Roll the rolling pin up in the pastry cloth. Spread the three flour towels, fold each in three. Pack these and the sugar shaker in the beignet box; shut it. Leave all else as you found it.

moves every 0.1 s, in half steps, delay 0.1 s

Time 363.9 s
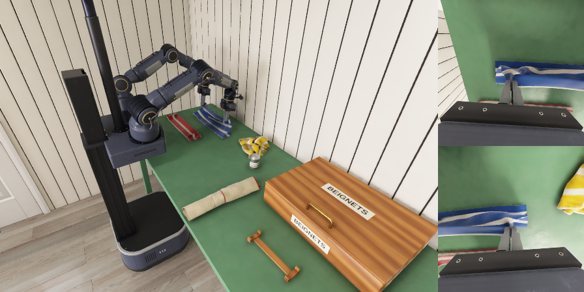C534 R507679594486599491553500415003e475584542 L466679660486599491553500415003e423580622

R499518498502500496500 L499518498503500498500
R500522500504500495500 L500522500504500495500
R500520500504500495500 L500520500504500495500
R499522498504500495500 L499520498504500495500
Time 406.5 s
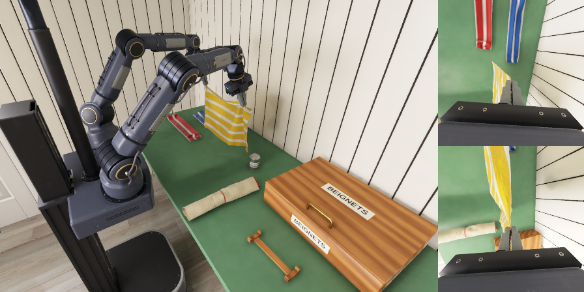C534 R525609496526595517580469551003e468551420 L479609568526595517580469551002e409546503

hold
hold
hold
hold
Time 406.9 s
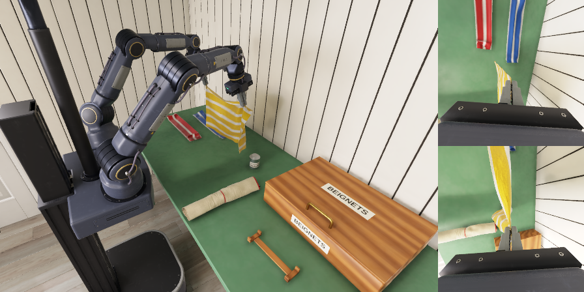C534 R525609496526595517580469551003e468551420 L479609568526595517580469551002e409546503

hold
hold
hold
hold
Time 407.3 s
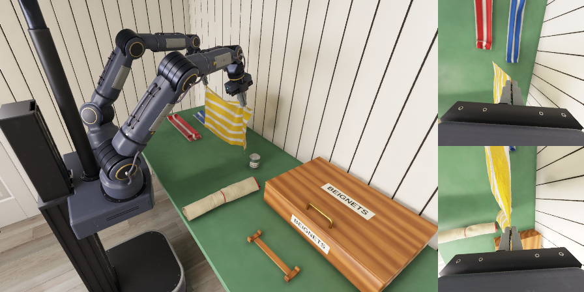C534 R525609496526595517580469551003e468551420 L479609568526595517580469551002e409546503

hold
hold
hold
hold
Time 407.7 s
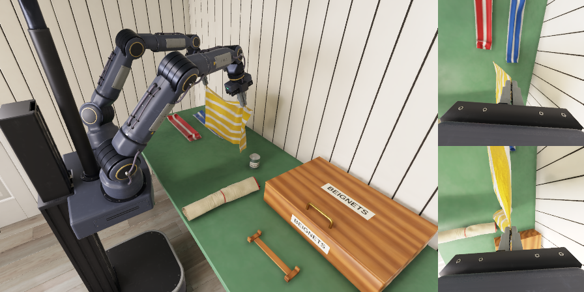C534 R525609496526595517580469551003e468551420 L479609568526595517580469551002e409546503

hold
hold
hold
hold
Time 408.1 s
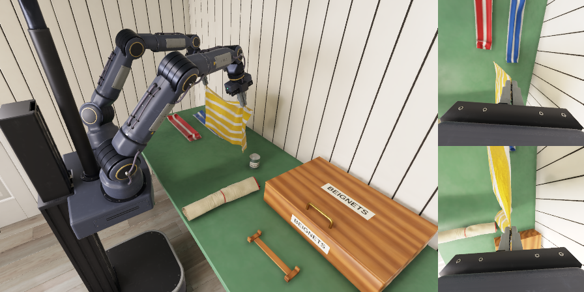C534 R525609496526595517580469551003e468551420 L479609568526595517580469551002e409546503

hold
hold
hold
hold
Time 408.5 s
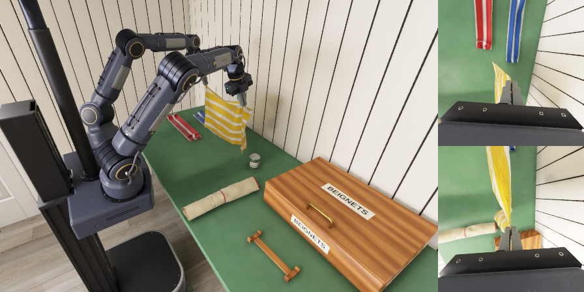C534 R525609496526595517580469551003e468551420 L479609568526595517580469551002e409546503

hold
hold
hold
hold
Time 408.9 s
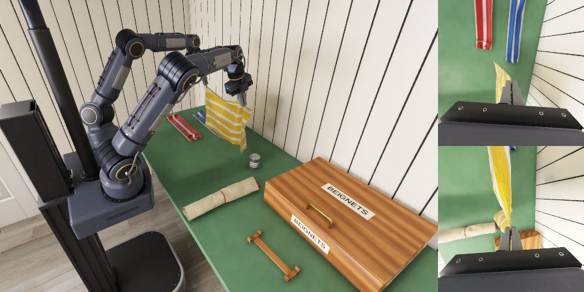C534 R525609496526595517580469551003e468551420 L479609568526595517580469551002e409546503

hold
hold
hold
hold
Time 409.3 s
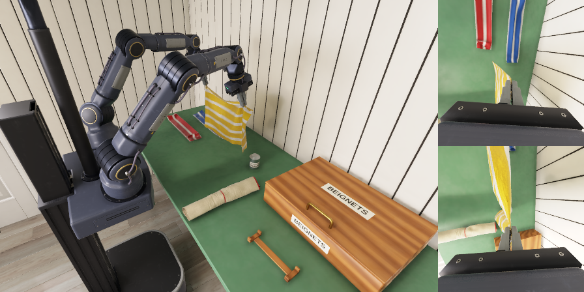C534 R525609496526595517580469551003e468551420 L479609568526595517580469551002e409546503

hold
hold
hold
hold
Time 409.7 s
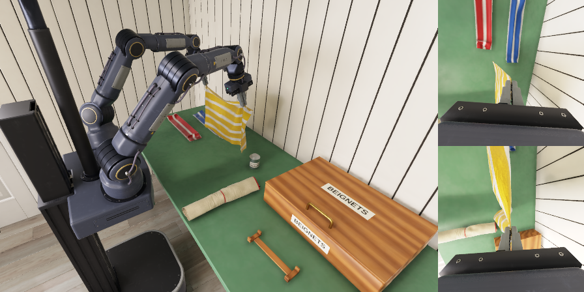C534 R525609496526595517580469551003e468551420 L479609568526595517580469551002e409546503

hold
hold
R497508500e501512502 L497508500e501512502
R497524500e501528502 L497524500e501528502
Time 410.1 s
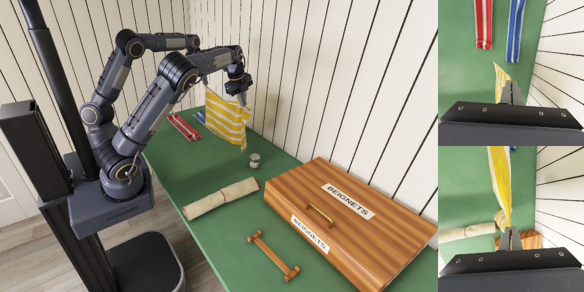C534 R525609496526595517580469551003e468552420 L479610568526595517580469551002e409547503

R499540498e501542502 L497540500e503542500
R499550498e503546500 L499548498e504546502
R498548497e503544500 L498546497e503544500
R496544498e501544502 L496544498e503544500
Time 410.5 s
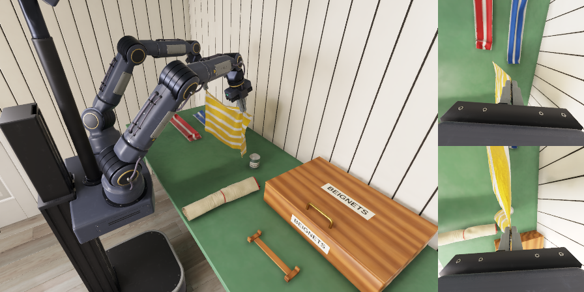C534 R525618496526595517580469551003e468558420 L480618568526595517580469551002e409553503

R497536500e502542503 L497538500e503544500
R497528500e501542504 L497530500e502542503
R499514498e500530503 L497514500e501530502
hold
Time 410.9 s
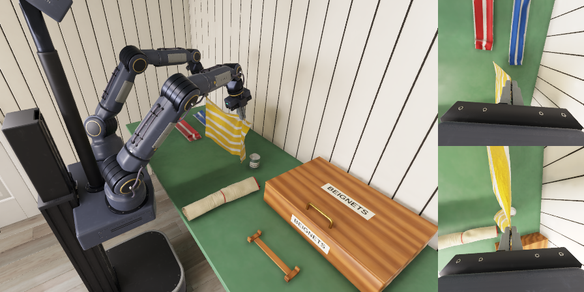C534 R525626496526595517580469551003e468567420 L479626568526595517580469551002e409562503

hold
R497498500
hold
L499500498
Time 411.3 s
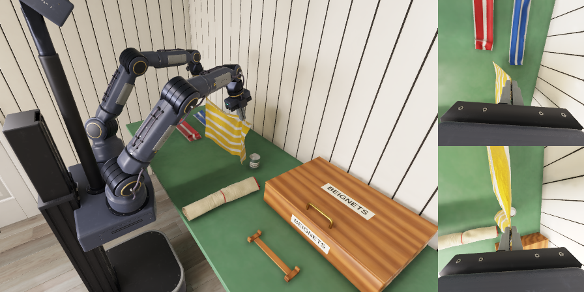C534 R525627496526595517580469551003e468568420 L479627568526595517580469551002e409564503

hold
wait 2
R506504491502500499500 L506504491502500499500
R513510483 L514510485
R516514478500500497500 L519512479502500496500
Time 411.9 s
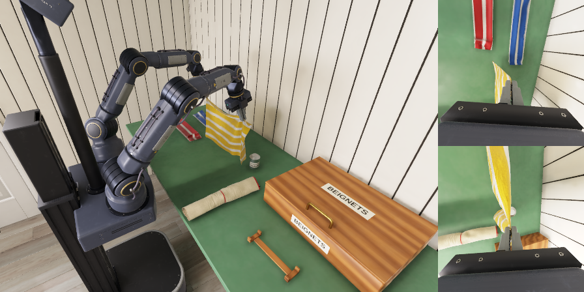C534 R526627495527595517580468551003e468568419 L480628567527595517580468551002e409564502

R516514481502500496500 L518512480
R515512479 L516512481
R513512481502502499500 L514512482502502499500
R498514484 L501514484
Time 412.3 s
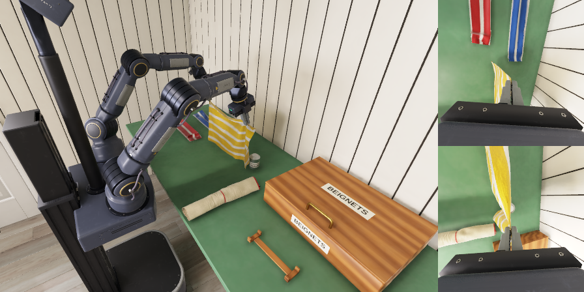C534 R530631491528594518580466550003e469568415 L485631563528594518580467550002e411565500

R483516487 L483516487502500499500
R475514489 L473516490
R473516487 L473518487
R476518488 L473518487
